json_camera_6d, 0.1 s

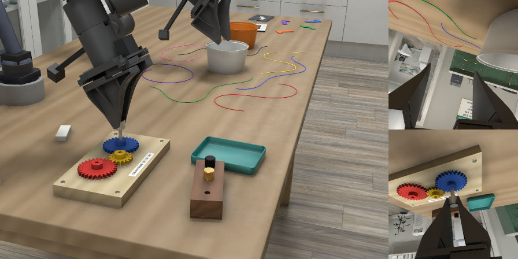R -128 -16 823, 43 88 17, 40 -36 84, 15. L 65 -218 1191, 74 67 -9, 35 -27 90, 75. Camera 394, 2 -91 -41
{"right": {"position": [-0.128, -0.016, 0.823], "rotation": [-0.805, 0.293, 0.516, 0.405, -0.364, 0.839], "gripper": 0.015}, "left": {"position": [0.065, -0.218, 1.191], "rotation": [-0.582, 0.690, 0.430, 0.348, -0.267, 0.899], "gripper": 0.075}}

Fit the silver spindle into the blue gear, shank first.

{"right": {"position": [-0.128, -0.005, 0.827], "rotation": [-0.801, 0.298, 0.519, 0.405, -0.368, 0.837], "gripper": 0.005}, "left": {"position": [0.065, -0.218, 1.191], "rotation": [-0.582, 0.690, 0.430, 0.348, -0.266, 0.899], "gripper": 0.075}}
